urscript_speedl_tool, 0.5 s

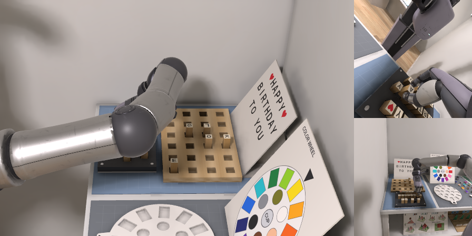R -82 866 1077, -1 100 -1, -100 -1 -3, 5, tips 13 26 105, 13 51 106, 5 37 56, -8 35 50. Base. Camera 927, 2 60 80, 100 -4 0

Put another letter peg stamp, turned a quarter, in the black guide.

speedl(in_tool([-0.001, -0.001, 0.032, 0.00, 0.00, 0.00]), a=5)
rq_move(255)
set_thumb([0.000, 0.000, 0.000])
set_index([0.000, 0.000, 0.000])
set_middle([0.000, 0.000, 0.000])
set_ring([0.000, 0.000, 0.000])
set_base([0.000, 0.000, 0.000])
